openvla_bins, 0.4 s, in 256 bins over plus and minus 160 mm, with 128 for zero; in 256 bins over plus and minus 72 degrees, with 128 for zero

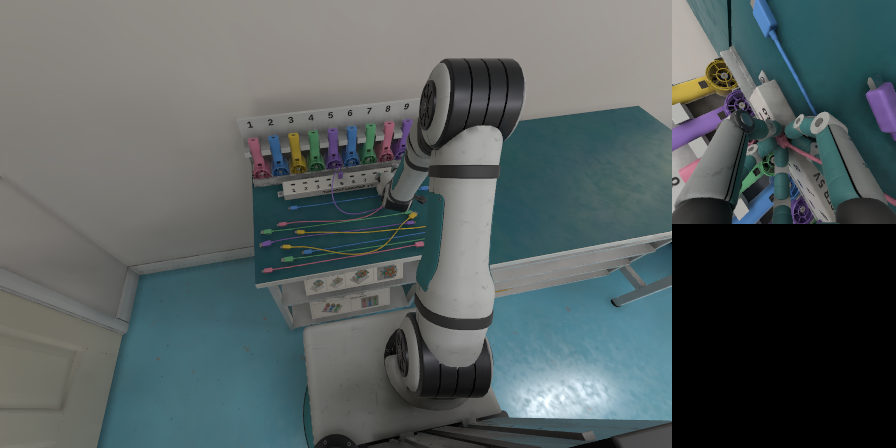R 195 -155 979, 13 -34 93, -97 16 19, 18, tips 0 -18 143, 15 -5 141, 12 12 142, -12 11 142, -16 -5 142. Base. Head -10 56. Camera 756, 0 -56 -83

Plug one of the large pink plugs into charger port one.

128 126 128 134 128 127 30 128 126 129 131 127 130 130 131 130 126 130 130 126 127 130 128 128 128 128 128
